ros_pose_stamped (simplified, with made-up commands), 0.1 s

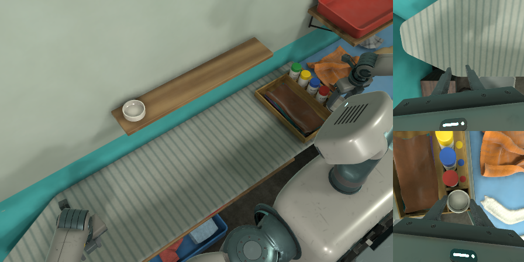R 383 -602 69, 17 -5 -98, -29 -96 0, 71. L 428 490 132, 11 1 -99, 11 -99 0, 45. Base. Camera -56 485 1312, 44 -36 -82, -61 -79 2
right_pose: {position: {x: 0.3830, y: -0.6025, z: 0.0687}, orientation: {x: 0.985, y: -0.145, z: 0.090, w: 0.013}}
right_gripper: {position: 0.0714}
left_pose: {position: {x: 0.4284, y: 0.4903, z: 0.1322}, orientation: {x: -0.997, y: -0.055, z: -0.053, w: 0.002}}
left_gripper: {position: 0.0452}
base: {forward: 0.0000, left: 0.0000, turn_left: 0.000}

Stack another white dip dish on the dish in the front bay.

right_pose: {position: {x: 0.3824, y: -0.6029, z: 0.0658}, orientation: {x: 0.985, y: -0.145, z: 0.090, w: 0.014}}
right_gripper: {position: 0.0681}
base: {forward: 0.0000, left: 0.0001, turn_left: 0.000}
